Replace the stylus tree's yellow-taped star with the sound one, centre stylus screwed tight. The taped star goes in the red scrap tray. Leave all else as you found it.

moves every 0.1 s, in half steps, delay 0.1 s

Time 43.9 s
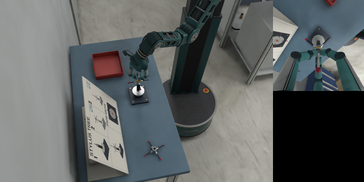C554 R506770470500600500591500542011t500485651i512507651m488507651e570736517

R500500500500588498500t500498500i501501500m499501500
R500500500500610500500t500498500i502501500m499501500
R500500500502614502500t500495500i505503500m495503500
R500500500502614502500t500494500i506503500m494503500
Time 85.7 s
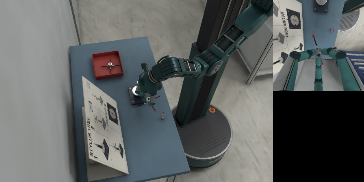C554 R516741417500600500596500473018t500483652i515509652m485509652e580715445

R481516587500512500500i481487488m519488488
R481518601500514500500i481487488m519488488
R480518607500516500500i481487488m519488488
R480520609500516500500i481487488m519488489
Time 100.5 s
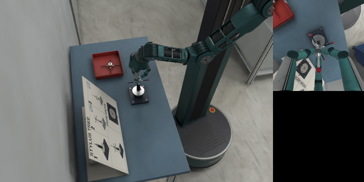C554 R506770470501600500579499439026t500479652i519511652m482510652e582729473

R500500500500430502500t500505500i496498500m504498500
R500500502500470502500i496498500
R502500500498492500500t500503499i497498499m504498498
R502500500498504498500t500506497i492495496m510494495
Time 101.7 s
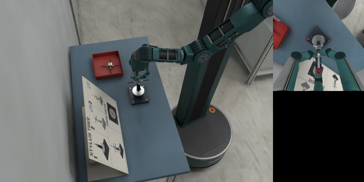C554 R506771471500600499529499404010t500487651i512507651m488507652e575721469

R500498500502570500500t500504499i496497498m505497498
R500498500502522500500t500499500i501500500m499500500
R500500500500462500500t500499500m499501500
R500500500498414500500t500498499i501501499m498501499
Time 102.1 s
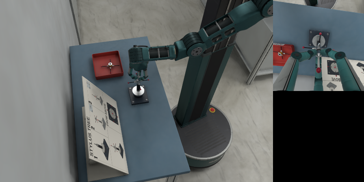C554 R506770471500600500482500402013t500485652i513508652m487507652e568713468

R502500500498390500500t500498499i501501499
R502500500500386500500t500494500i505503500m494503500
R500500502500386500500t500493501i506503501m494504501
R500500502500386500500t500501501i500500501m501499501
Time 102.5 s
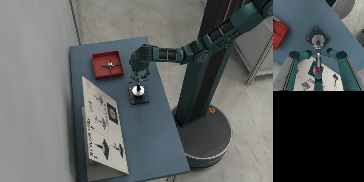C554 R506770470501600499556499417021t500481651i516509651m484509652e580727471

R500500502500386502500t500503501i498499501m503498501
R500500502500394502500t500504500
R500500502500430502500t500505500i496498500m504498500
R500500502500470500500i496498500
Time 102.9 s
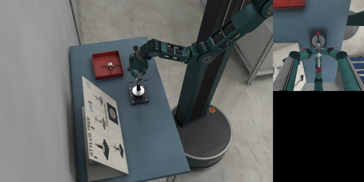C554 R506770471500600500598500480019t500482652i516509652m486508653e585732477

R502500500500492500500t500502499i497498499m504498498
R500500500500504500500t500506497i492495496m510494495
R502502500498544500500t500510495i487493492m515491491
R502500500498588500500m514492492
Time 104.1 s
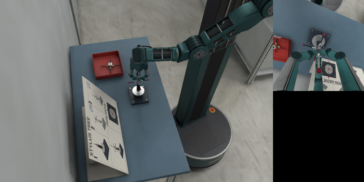C554 R506771471499600500483500401010t500487651i512507651m488507652e567711468

R500500500500462500500t500499500
R500500500500414500500t500498499i501501499m498501499
R502500500500390500500t500498499i501501499
R500500500500386500500t500494500i505503500m494504500
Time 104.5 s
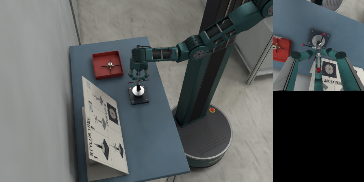C554 R506771470500600499508499400015t500484652i514508651m487507652e571717469

R500500502500386500500t500494501i506503501
R500500502500386500500t500500501i500500501m501499501
R502500502500386500500t500503501i498499501m503498501
R502500502500394502500
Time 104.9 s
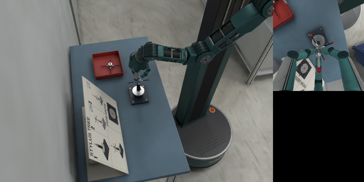C554 R506770470501600500585499447023t500480652i518510652m483510652e583731474

R500500502498430502500t500504500i496498500m504498500
R500500502498470500500t500504500i496498500
R500500500500492500500t500502499i498499499m503498499
R500500500500504500500t500506497i493496496m509495495
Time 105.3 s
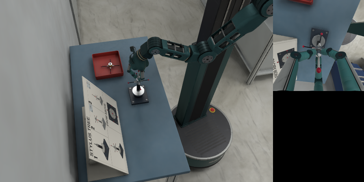C554 R506770471500600500599500487014t500485652i514508652m487508653e586733477

R500502500500544500500t500510494i487493492m515492491
R500500500500588500500t500508496i490494494m512493493
R500498500500610500500t500509496i489494494m513492493
R500498500500614500500t500510495i487493492m515491491
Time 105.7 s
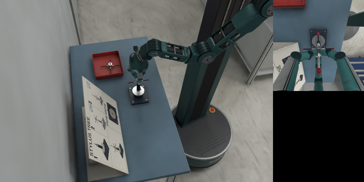C554 R506771470500600499586499448011t500486651i512507651m488507652e582730473

R500498500502614500500t500512494i485491491m517490489
R500498500502614500500t500513493i483490490m518490488
R500498500500616500500
R500498500500608500500t500510495i487493493m514492492
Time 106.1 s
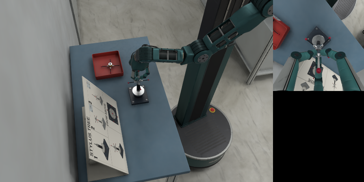C554 R506771470500600499519499402010t500487651i512507651m489506651e572718469

R500498500502570500500t500503499i496498498m505497498
R500498500500530500500t500499500i501500500m499500500
Rt500499500i501501500m499501500
Rt500498500i501501500m498501500
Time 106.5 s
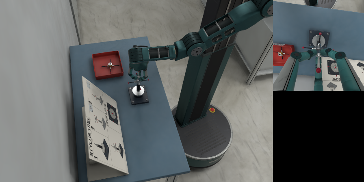C554 R506771471499600500477500403013t500485652i513508651m487507652e567711468

Rt500498499i502501499m498501499
Rt500494500i505503500m494503500
Ri506503500
Rt500495501i504502501m495503501
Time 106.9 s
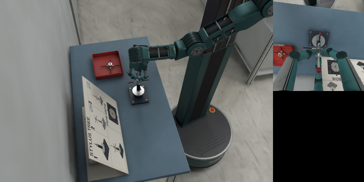C554 R506771471499600499477499403022t500481651i517510651m484509652e566710468

R500500500500492500500i502501501
R500500500500454500500t500498501i501501501
R502500500500412500500
R504500500500392500500
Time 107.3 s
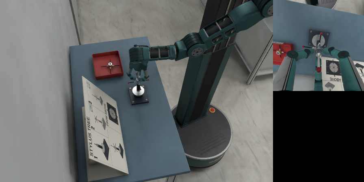C554 R505771470500600499499499400029t500477652i520511652m480511652e571717469

R502500502500388500500
R502500502500386500500
R500500502500386502500t500503500i498499500m502499500
R500500502500386502500t500505500i496498500m504498500
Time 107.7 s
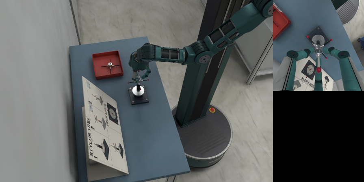C554 R506770470501600499565499424030t500477653i520512652m480511652e580727472

R500500502500394502500t500505500
R500500502500430502500t500505500i496498500m504497500
R500502502500470500500t500505500i496498500m504497500
R500500500500492500500t500504500i496498500m504498500
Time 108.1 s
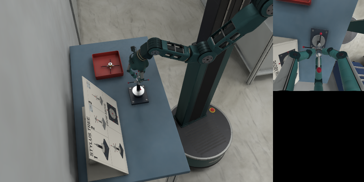C554 R506770471500600500599500486019t500483653i516509652m485509653e586733477

R500500500500504500500t500503499i497498499m503498499
R502500500500544500500t500508496i490494495m511494494
R502500500500588498500t500514493i483490490m517490489
R500500500500610500500t500516492i482489489m519489488
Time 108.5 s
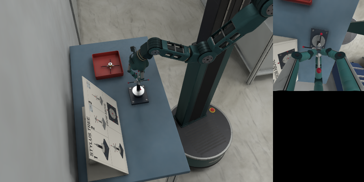C554 R506771471500600500594500467012t500486652i512507652m488507652e584731475

R500500500500616500500t500517491i481489487m520488487
R500498500502616500500t500516491
R500498500502616500500t500515492i482489488m518489488
R500498498500614500500t500514492i483490489m518490489
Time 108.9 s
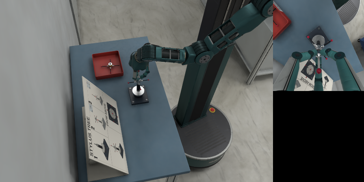C554 R506771471500600499548499413010t500487652i512507651m488507651e578725471

R500498500500606500500t500511494i487492492m513492492
R500498500500570500500t500504498i495497498m505497498
R500498500500522500500t500499500i501500500m499500500
R500498500500462500500t500499500m499501500
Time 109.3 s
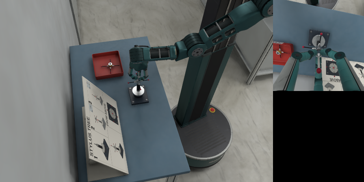C554 R506771471500600500480500402011t500487652i512507652m488507652e567711468

R500500498500414500500t500498500i501501500m498501500
R502500500500390500500t500498500i501501500m498501500
R502500500500386500500t500494500i505503500m495503500
R500500502500386500500t500492500i506503500m494503500
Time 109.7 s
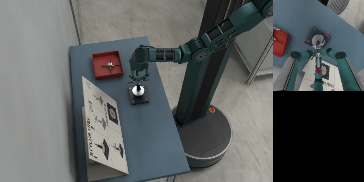C554 R506771470500600499538499408017t500483652i515508652m486508652e577724470

R500500502500386500500t500503500i498499500m502499500
R500500502500388502500t500505500i497498500m503498500
R500500502500394502500t500505500
R500500502500430502500t500504500i496498500m503498500
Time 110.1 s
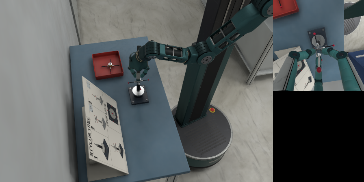C554 R506771470501600500590499456019t500483652i516509652m485509652e584731474

R500500502500470500500t500505498i494497498m505497498
R502502500498492500500t500511495i487492493m513492493
R500502500498504500500t500516491i480488486m521488486
R502500500500544498500t500514492i481489488m518489488
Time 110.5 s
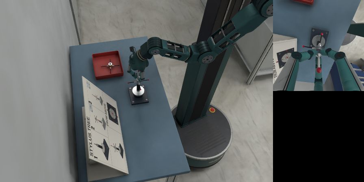C554 R506771470500600500599500487011t500487651i512507652m488507651e586733477

R502500500500588498500t500510494i486492491m514492491
R502500500500610500500t500511494i485491491m515491491
R502498500502616500500t500513493i483490489m517490489
R500500498502616500500t500515492i481489487m520489487
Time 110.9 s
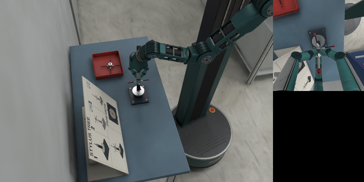C554 R506771471500600499580499440010t500487651i512507651m488507651e583730473

R500500498502616500500i480488486m521488486
R500498498502616500500
R500498498502608500500t500512494i484491490m516491490
R500498500500570498500t500504498i494497497m506497497
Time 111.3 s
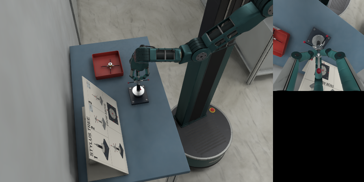C554 R506771471499600499509499400010t500487651i512507651m488507651e572718469

R500498500500524498500t500499500i501500500m499500500
R500498498500462500500t500499500m499501500
R500500498500414500500t500498500i501501500m499501500
R502500500500390500500t500498500i501501500m498501500
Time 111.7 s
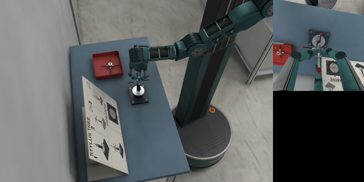C554 R506771470500600500498500400014t500485652i514508652m487507651e571717469

R502500500500386500500t500495500i505503500m495503500
R500500502500386500500t500493500i506503500m494503501
R500500502500388500500t500501501i499499501m501500501
R500502502500386500500t500503501i498499501m502499501
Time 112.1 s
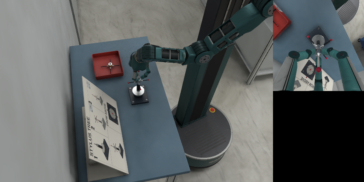C554 R506771470501600500572499431025t500479652i518511652m483510652e582729473

R502502502500394502500
R500500502500430502500t500505500i496497500m504498500
R500500502498470500500t500503498i496498498m504498498
R500500500498492500500t500509496i488493494m511493494
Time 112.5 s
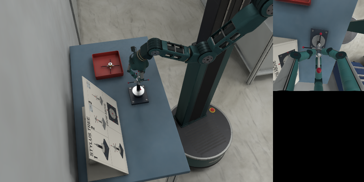C554 R506771471500600500599500486015t500485653i514508653m486508652e585733477

R500500500500504500500t500501499i498499499m502499499
R500498500500544500500t500508497i491495495m509494495
R502498500500588500500t500514493i482490489m518490489
R502500500500610500500t500518490i477487485m523487485
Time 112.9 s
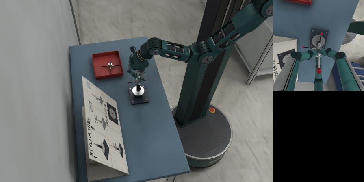C554 R506771471500600499594499467011t500487651i512507651m487507652e584731475

R500500500500614500500
R500498498502616500500t500517491i479488486
R500498498502616498500
R500498498500616498500
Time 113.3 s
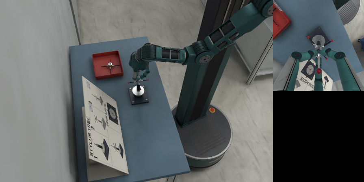C554 R506771471500600499539500408010t500487651i512507651m488507651e575722469

R500498498500608500500t500513494i483490490m517490490
R500498500502570500500t500504498i494497497m506497497
R500498498500522498500t500499500i501500500m499500500
R498500498500462498500t500499500
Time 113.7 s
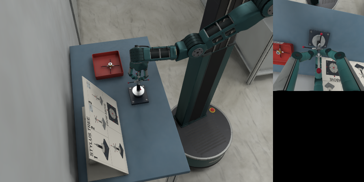C554 R506771471499600500479500402011t500487652i513507652m488507652e567711468

R500500498498414500500t500498499i501501499m499501499
R502500500500390500500t500498499i501501499m498501500
R502500502500386500500t500495499i504503499m494503500
R502500500500386500500t500493501i506503501m494503501
